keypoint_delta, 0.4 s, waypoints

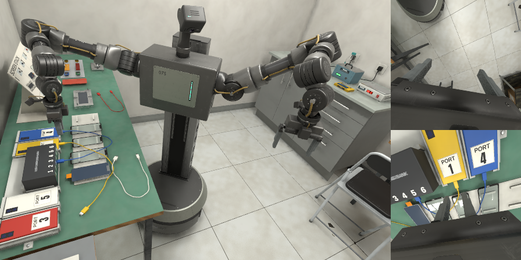R -497 663 783, 0 100 -1, -35 1 94, 28. L 417 492 610, 0 100 0, 97 0 -23, 110. Base. Camera 765, 8 60 80, 99 -14 0

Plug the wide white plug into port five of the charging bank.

R561490489477500499519500505 L501500500 B500500500
